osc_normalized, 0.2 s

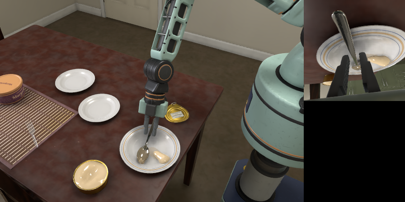R 411 361 770, -12 44 -89, -97 -25 0, 19. Camera 118 844 1445, 38 -64 -67, -86 -51 0

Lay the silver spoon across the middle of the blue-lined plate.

[-0.011, -0.015, 0.138, 0.000, 0.000, 0.000, -0.47]
